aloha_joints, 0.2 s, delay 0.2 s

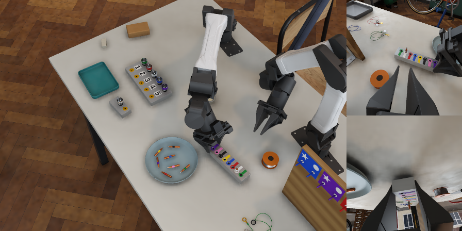R joints 49 48 63 47 61 -48, 364 137 22, -15 57 -81, -97 -24 1, 40. L joints 81 2 138 74 144 -57, 238 198 114, 74 46 -49, 48 -87 -10, 20. Camera 764 709 1162, -24 -53 -81, -89 45 -2
[1.406, 0.028, 2.413, 1.295, 2.509, -0.988, 0.27, 0.862, 0.829, 1.097, 0.823, 1.065, -0.842, 0.53]

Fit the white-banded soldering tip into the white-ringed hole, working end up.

[1.409, 0.029, 2.412, 1.300, 2.508, -0.982, 0.27, 0.866, 0.842, 1.094, 0.814, 1.077, -0.845, 0.40]
